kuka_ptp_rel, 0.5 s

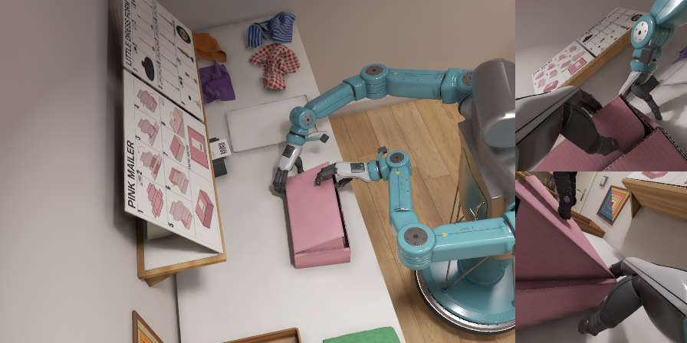R joints 91 36 -75 65 105 -47 -23, 697 -152 826, 0 29 -96, 72 66 20, 80, tips 15 -1 125, 21 94 125, 4 94 125. L joints 102 4 -97 106 10 -95 101, 586 -79 908, 61 -10 -79, -79 3 -62, 52, tips 15 -14 125, 21 -81 125, 4 -81 125. Torso joints 157. Base. Camera 732 799 2213, 4 -59 -80, -99 10 -12

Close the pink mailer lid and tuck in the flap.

R: PTP_REL {A1 -0.16, A2 -0.05, A3 -0.01, A4 -0.09, A5 0.02, A6 0.08, A7 -0.12}
R: GRIP(80.2)
L: PTP_REL {A1 -0.65, A2 0.80, A3 6.20, A4 -0.39, A5 12.60, A6 1.15, A7 -4.22}
L: GRIP(49.8)
L: SET_thumb({thumb_x 0.0, thumb_y -0.4, thumb_z -1.2})
SET_torso({t1 1.1})
